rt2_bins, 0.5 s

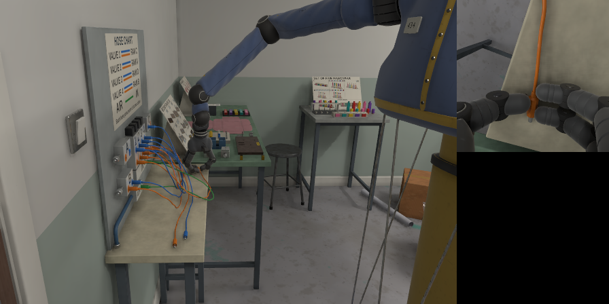R 644 -722 10, 2 -17 -98, 99 12 0, 5, tips 0 -15 158, 15 13 159, -15 13 160. Base. Camera 870 772 606, -22 -92 -32, -97 23 1

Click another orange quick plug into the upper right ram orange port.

0 128 129 148 128 128 128 255 128 131 127 128 126 128 128 126 127 128 128 128
